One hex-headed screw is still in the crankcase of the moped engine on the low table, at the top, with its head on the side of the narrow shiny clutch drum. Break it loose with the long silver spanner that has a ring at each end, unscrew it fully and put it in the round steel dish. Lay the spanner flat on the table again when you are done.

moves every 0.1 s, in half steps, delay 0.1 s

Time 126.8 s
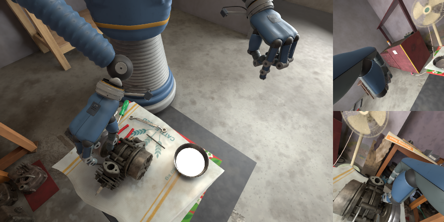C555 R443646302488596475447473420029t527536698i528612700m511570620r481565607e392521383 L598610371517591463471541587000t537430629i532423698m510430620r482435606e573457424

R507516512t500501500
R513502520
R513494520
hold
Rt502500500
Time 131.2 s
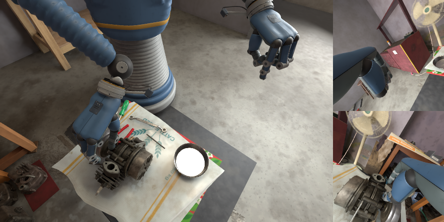C555 R445647305489596475451473417024t527541697i528612700m511570620r481564607e391522383 L598610371517591463471541587000t537430629i532423698m510430620r482435606e573457424

Rt501498500
Rt501497500
R496490495t501496501
R489472486t502496501
R483468478
R483486478500500500500
R489512486t499500500
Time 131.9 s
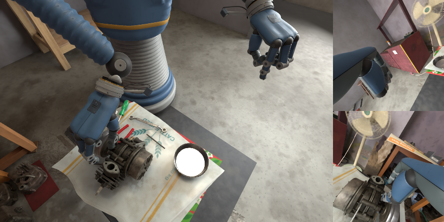C555 R444644303489596474451473417028t528537698i528612700m511570620r481564607e390519382 L598610371517591463471541587000t537430629i532423698m510430620r482435606e573457424

R495526497t498500500
R500530503
R498532504
R500528510
R505512519
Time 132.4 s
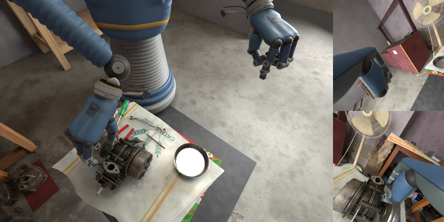C555 R444647302490596475451474417029t526536698i528612700m511570620r481565607e390521383 L598610371517591463471541587000t537430629i532423698m510430620r482435606e573457424

R505486516
R501464502 L498500501
R493462485
R488484479
R490510485
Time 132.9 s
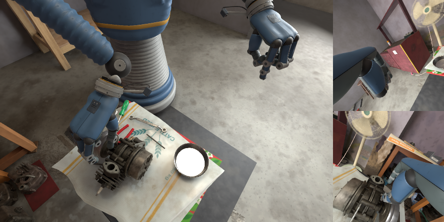C555 R444644303489596474451472417029t526536698i528612700m511570620r481564607e390519382 L598610371517591463471541587000t537430629i532423698m510430620r482435606e573457424

R496526495
R501530502
R501530504e511526504
R502524509
R505506519
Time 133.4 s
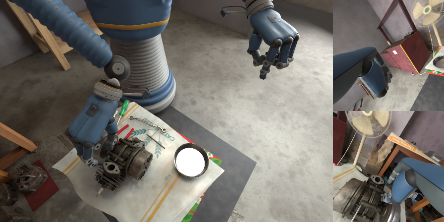C555 R443647302489596475451473417030t526535698i528612700m511570620r481564607e390522383 L598610371517591463471541587000t537430629i532423698m510430620r482435606e573457424

R506486518t501502499
R500464503
R492464486
R487484477
R490510485
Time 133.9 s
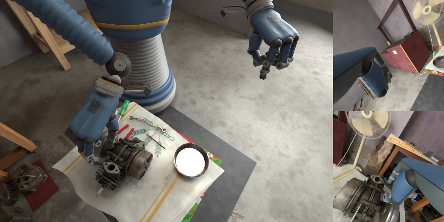C555 R444644303489596474451472417028t526537697i528612700m511570620r481565607e389519382 L598610371517591463471541587000t537430629i532423698m510430620r482435606e573457424

R496526495
R501528502
R501528504t500500501
R502520509
R508508519
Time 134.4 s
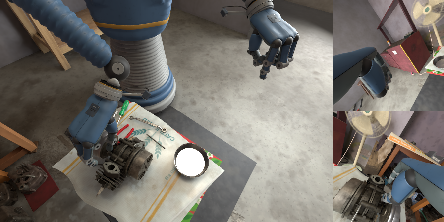C555 R443647302489596475451473417029t526536698i528612700m511570620r481565607e390522383 L598610371517591463471541587000t537430629i532423698m510430620r482435606e573457424

R506486518t501502500
R501464502
R492464483
R488484479
R490510485
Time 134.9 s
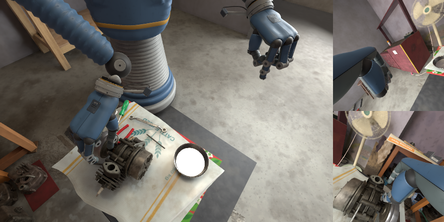C555 R444644303489596474451472417028t527537698i528612700m511570620r481564607e390519382 L598610371517591463471541587000t537430629i532423698m510430620r482435606e573457424

R496526495
R501530502
R501530504
R502522509e510522503
R505506519
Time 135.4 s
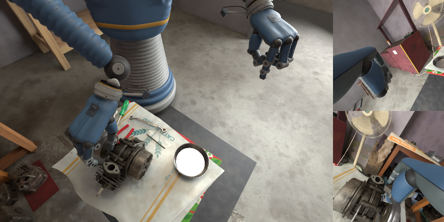C555 R443647302489596475451473417029t526536698i528612700m511570620r481565607e390522383 L598610371517591463471541587000t537430629i532423698m510430620r482435606e573457424

R505486516
R498464501
R490464485
R488484479
R492510486
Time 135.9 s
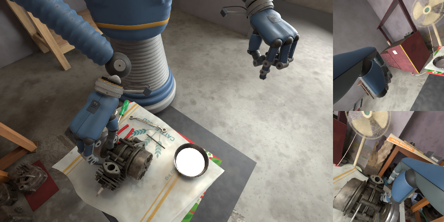C555 R444644303489596474451472417028t527537698i528612700m511570620r481565607e389520382 L598610371517591463471541587000t537430629i532423698m510430620r482435606e573457424

R498526494
R501528502
R501530504
R502522509
R506508518
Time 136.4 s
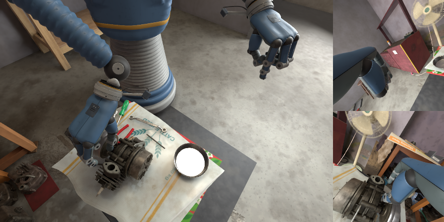C555 R443647302489596475451473417029t526536698i528612700m511570620r481565607e390522383 L598610371517591463471541587000t537430629i532423698m510430620r482435606e573457424

R505486516
R500464503
R492464486
R488484479
R490510485
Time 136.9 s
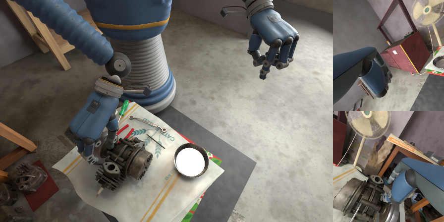C555 R444644303489596474451472417028t527537698i528612700m511570620r481565607e390519382 L598610371517591463471541587000t537430629i532423698m510430620r482435606e573457424

R498524494
R501528502
R501530504
R502524509
R506508518
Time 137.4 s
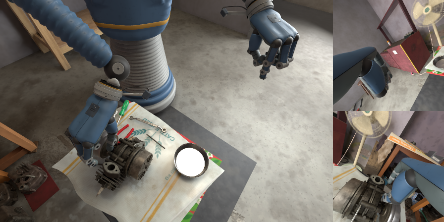C555 R443647302489596475451473417029t526536698i528612700m511570620r481564607e390522383 L598610371517591463471541587000t537430629i532423698m510430620r482435606e573457424

R505486516
R500462503
R492462486
R488484479e494490499
R492510483e501512502
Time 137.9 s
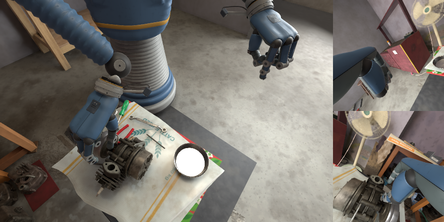C555 R444644303489596474451472417028t527537698i528612700m511570620r481564607e390519382 L598610371517591463471541587000t537430629i532423698m510430620r482435606e573457424

R498526494
R501528502
R501530504
R500522510
R506508521
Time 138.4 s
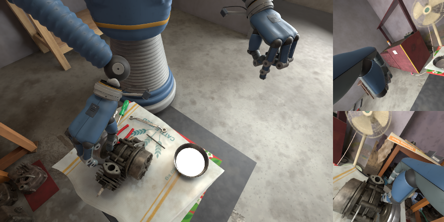C555 R443647302489596475451473417029t526536698i528612700m511570620r481565607e390522383 L598610371517591463471541587000t537430629i532423698m510430620r482435606e573457424

R506486518
R501464502
R492464483
R488484479
R490510485
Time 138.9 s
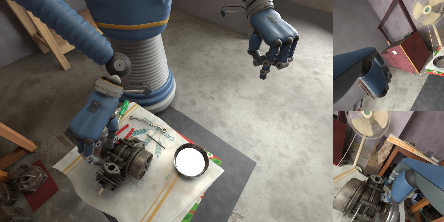C555 R444644303489596474451472417028t527537698i528612700m511570620r481564607e390519382 L598610371517591463471541587000t537430629i532423698m510430620r482435606e573457424

R496526495
R500528503
R501528504
R502520509
R508506519
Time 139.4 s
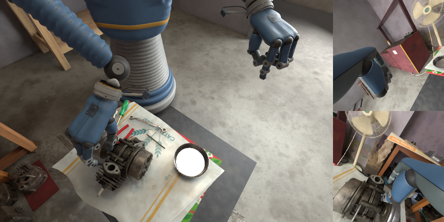C555 R443647302489596475451473417029t526536698i528612700m511570620r481565607e390522383 L598610371517591463471541587000t537430629i532423698m510430620r482435606e573457424

R510498523
R509496518
hold
hold
hold
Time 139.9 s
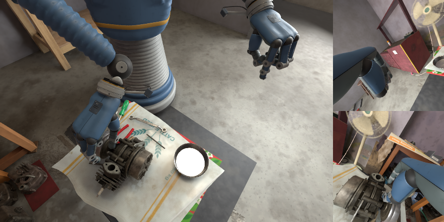C555 R445647305489596474451473417028t527537698i528612700m511570620r481565607e391522383 L598610371517591463471541587000t537430629i532423698m510430620r482435606e573457424

R497484492500496500500
R493470485500492500500
R489464473500492500500e479474496
R487474470
R489488476
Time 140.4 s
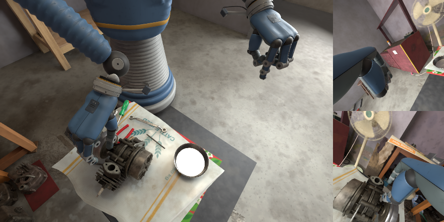C555 R444643302490596474454472415028t527537698i528612700m511570620r481564607e389518382 L598610371517591463471541587000t537430629i532423698m510430620r482435606e573457424

R492494486
hold
R497500500
hold
hold
R498512497
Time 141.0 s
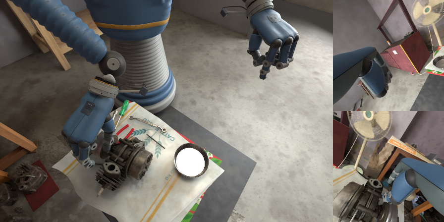C555 R443641300490596474454473415028t527537698i528612700m511570620r481564607e387518382 L598610371517591463471541587000t537430629i532423698m510430620r482435606e573457424

R496518495
R496518495
hold
hold
hold
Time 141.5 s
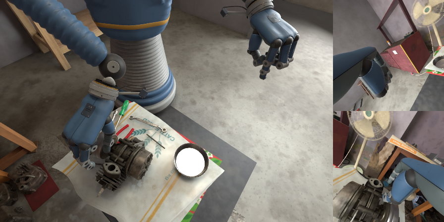C555 R442643299490596474454473415028t527537698i528612700m511570620r481564607e387519382 L598610371517591463471541587000t537430629i532423698m510430620r482435606e573457424

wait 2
R501512504
R503518508
R502518509
Rt500498500
Rt500496500
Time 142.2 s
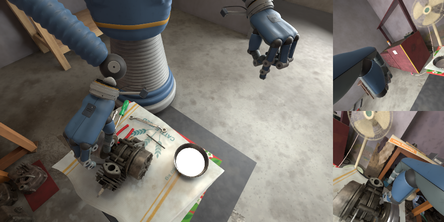C555 R443644299490596474454473415025t526540698i528612700m511570620r481564607e388519382 L598610371517591463471541587000t537430629i532423698m510430620r482435606e573457424

Rt500495500
Rt500494501
Rt500494501
hold
R500512503t501496501
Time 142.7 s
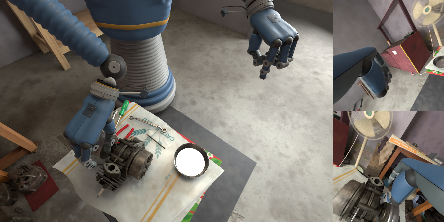C555 R443645300490596475454473415028t526537697i528612700m511570620r481564607e388520382 L598610371517591463471541587000t537430629i532423698m510430620r482435606e573457424

R501516504
R502520506t502499501
hold
R500510503t501503500
hold
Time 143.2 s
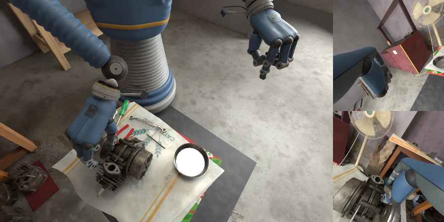C555 R443647301490596475454473415033t527532699i528612700m511570620r481564607e389521383 L598610371517591463471541587000t537430629i532423698m510430620r482435606e573457424

Rt501504499
Rt501504499
Rt501505499
R502498509t500505500
R506496521t500505500
R507496522t500505500
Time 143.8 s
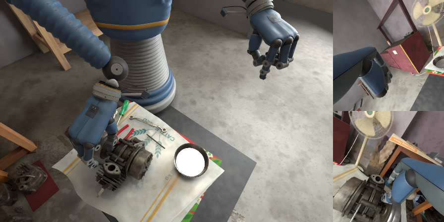C555 R443647301490596474454473415030t527535698i528612700m511570620r481565607e389522383 L598610371517591463471541587000t537430629i532423698m510430620r482435606e573457424

R505498516t500502500
Rt499499500
Rt499498500
hold
hold
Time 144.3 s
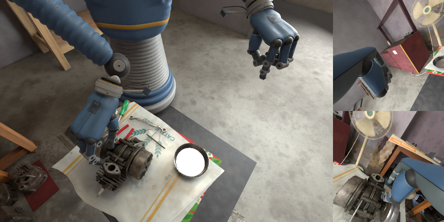C555 R444646304490596474454473415028t526537698i528612700m511570620r481564607e389520383 L598610371517591463471541587000t537430629i532423698m510430620r482435606e573457424

R498502501500500497500 L489502493500502500500
R498500501499498496500 L479504483500506500500
R496496501495498491500 L456506463498514501500
R493494501492498486500 L437508445496522501500
R490492500491498482500 L419510429496528501500
R490492500491498479500 L404512420495532504500
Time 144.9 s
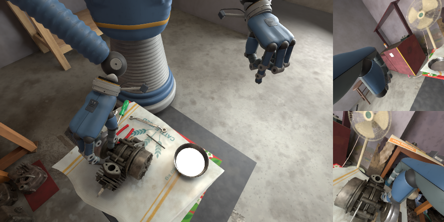C555 R444645304496596471454473416028t526537698i528612700m511570620r481564607e386519382 L591611364514591461478541588000t537430629i532423698m510430620r482435606e572458422

R490490497491500479500 L399510414495534504500
R492492496492500481500 L395510412495534504500
R492494496493500485500 L397512411494536502500
R493496498497500490500 L397512411492536503500
R494498499498500494500 L396512409492536503500
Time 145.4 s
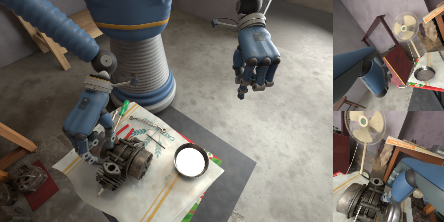C555 R443643303508594466451474417028t526537698i528612700m511570620r481564607e378518382 L570613346502590456499544590000t537430629i532423698m510430620r482435606e566462417

L397512411494534505500
L397510411494534505500
L395510412494536505500
L397510411492536503500
L397512411492534503500
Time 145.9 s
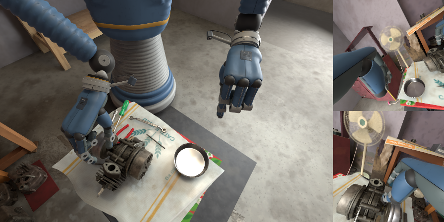C555 R443643303510593465450474417028t526537698i528612700m511570620r481565607e376518382 L548616327488588455521547586000t537430629i532423698m510430620r482435606e561470411

L396512409492534503500
L396510409492534503500
L396510409492534503500
L396510409494534505500
L395512412492534503500
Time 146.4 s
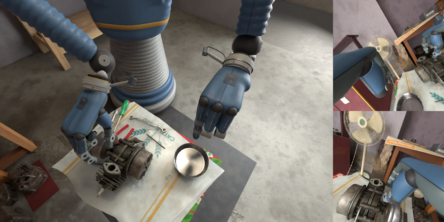C555 R443643303510593465450474417028t526537698i528612700m511570620r481565607e376518382 L527618307475587457541550577000t537430629i532423698m510430620r482435606e555481405

L395512418492532503500
L389516430492530503500
L383520445492528503500
L374524462492526503500
L368528474492524503500
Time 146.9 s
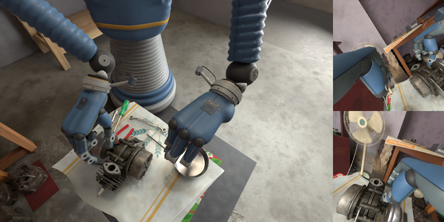C555 R443643303510593465450474417028t526537698i528612700m511570620r481564607e376518382 L504621292463585462556553563000t537430629i532423698m510430620r482435606e544497399

L364528482492524503500
L365530487492522503500
L375532489492520503500
L387532492495518504500
L412534495495512504500
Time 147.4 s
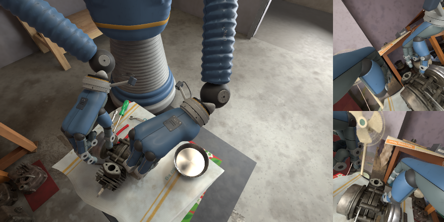C555 R443643303510593465450474417028t526537698i528612700m511570620r481564607e376518382 L477627288456583466566556551000t537430629i532423698m510430620r482435606e531513396

L435534498497506502500
L456538502
L466536502
L473536501
L478532502
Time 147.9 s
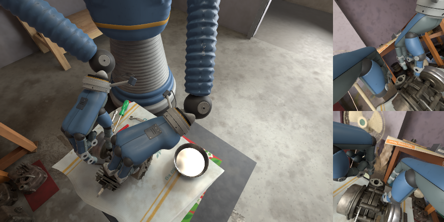C555 R443643303510593465450474417028t526537698i528612700m511570620r481564607e376518382 L465635287453582468567557547000t537430629i532423698m510430620r482435606e524526397

L483524501
L487518503
hold
hold
hold
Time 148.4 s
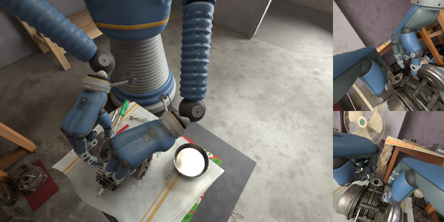C555 R443643303510593465450474417028t526537698i528612700m511570620r481565607e376518382 L462639287453582467567557547000t537430629i532423698m510430620r482435606e522532398

hold
hold
hold
L500498503
hold
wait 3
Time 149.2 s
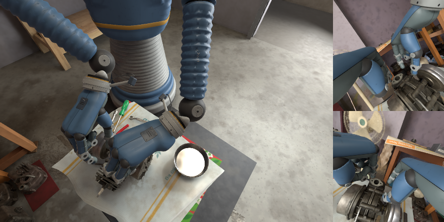C555 R443643303510593465450474417028t526537698i528612700m511570620r481565607e376518382 L462639287453582467567557548000t537430629i532423698m510430620r482435606e522531398

R498500501 L498512504
L496522508
L496528508
L495526507
L497518505
L498512504
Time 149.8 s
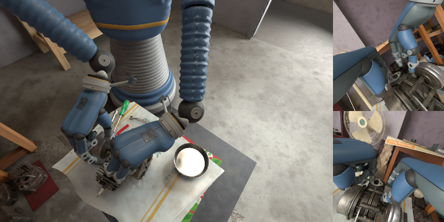C555 R443643303510593465450474417028t526537698i528612700m511570620r481565607e376518382 L462642288453582467567557547000t537430629i532423698m510430620r482435606e522535399

hold
hold
hold
L498502501
L498506501
L497512500
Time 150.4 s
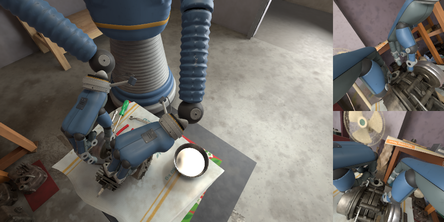C555 R443643303510593465450474417028t526537698i528612700m511570620r481565607e376518382 L462644288453582467567557548000t537430629i532423698m510430620r482435606e522536399

L497516500
L497518500
L498524501
L498526501
R498502501 L498528501
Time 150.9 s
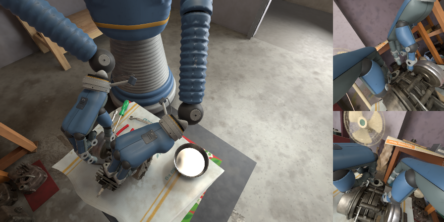C555 R443643303510593465450474417028t526537698i528612700m511570620r481564607e376518382 L461645288453582467567558547000t537430629i532423698m510430620r482435606e522540400

L497528502
L497528502i499500500
L497528502
hold
Li500502499
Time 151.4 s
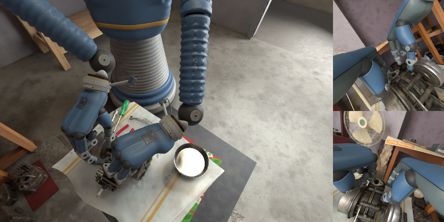C555 R443643303510593465450474417028t526537698i528612700m511570620r481565607e376518382 L461645288452581466566559547000t537430629i531422699m510430620r482435606e522541400

Li500503499
hold
R498500494500502500500 L498528504i500504499
R495498487499504498500 L498530504
R491502479 Li500504499
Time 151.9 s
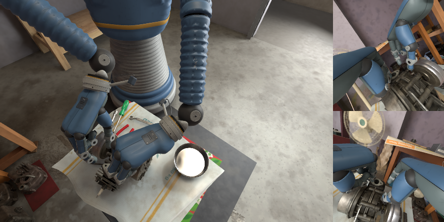C555 R443643303510593465450474417028t526537698i528612700m511570620r481564607e376518382 L461645288452581466566559546000t537430629i531421699m510430620r482435606e522542400

R490512477499504498500 L498530504i500504499
R492522483 L498532504
R495528494 Li501505498
R498530501500500500500
R498532504 L498530504i500504499
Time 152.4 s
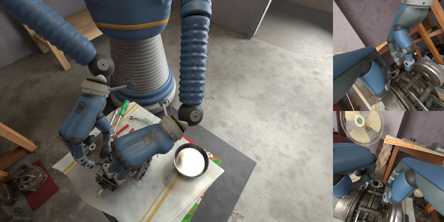C555 R442645300510593465448475418028t526537698i528612700m511570620r481565607e377520382 L461645288452581466566559546000t537430629i532422699m510430620r482435606e522543401

R500528510 Li500504499
R505514519 L497532505
R508490517e504494499 L497534505
R502466503e493478498 Li501505498
R495466487 L499534506
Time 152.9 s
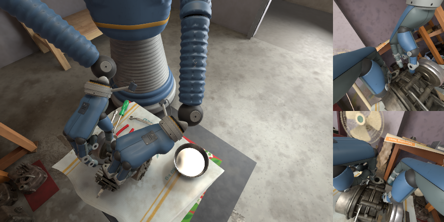C555 R443647302510593465448475418029t526537698i528612700m511570620r481564607e378522382 L461645287452581466566559546000t537430629i531422699m510430620r482435606e522543401

R490486477
R492512483
R494526492
R497528500
R497530502 Li500504498
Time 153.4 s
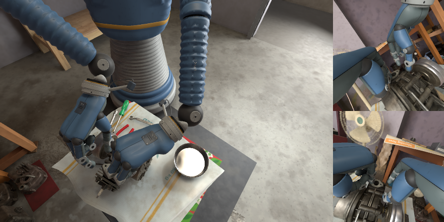C555 R442645300510593465448475418029t526537698i528612700m511570620r481565607e377521382 L461645287452581466566559546000t537431629i532423698m510430620r482435606e522543401

R501524507
R506508518
R508488517
R502466503
R495466487
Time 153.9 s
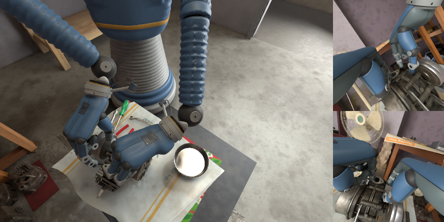C555 R443648302510593465448475418029t526537698i528612700m511570620r481564607e378522382 L461645287452581466566559546000t537431629i532423698m510430620r482435606e522543401

R490486477 L498534507i500503499
R492512483 Li500502499
R495526494 Li500501499
R497528500 Li500501499
R497528502 Li500500499
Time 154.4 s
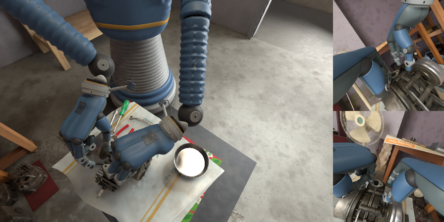C555 R442645300510593465448475418029t526537698i528612700m511570620r481565607e377520382 L461645287452581466566559546000t537431629i532423698m510430620r482435606e522543401

R501524507 Li499500500
R506508518 Li499499500
R506488518 Li499499500
R502466503e493476498 Li499497500
R493466485 Li499496501
